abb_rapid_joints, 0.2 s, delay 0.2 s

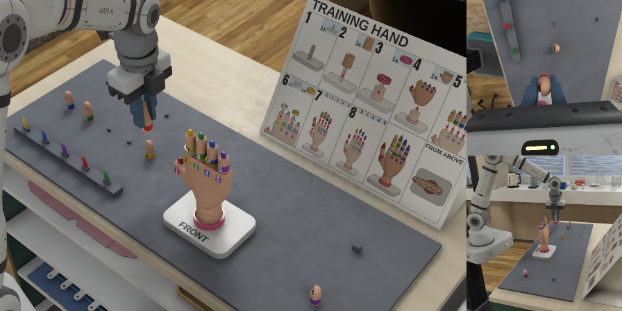R joints -28 18 105 0 57 105, 492 234 1037, 0 1 -100, 97 23 0, 19. Torso joints 486. Camera -10 -684 1906, 44 58 -68, 79 -61 0
MoveAbsJ [-28.4,17.6,104.7,0.2,57.3,105.2], vmax, fine, tool0;
g_MoveTo 19.0;
Set_torso [486.2];

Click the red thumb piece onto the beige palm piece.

MoveAbsJ [-18.9,11.4,108.7,-0.1,59.8,95.9], vmax, fine, tool0;
g_MoveTo 0.0;
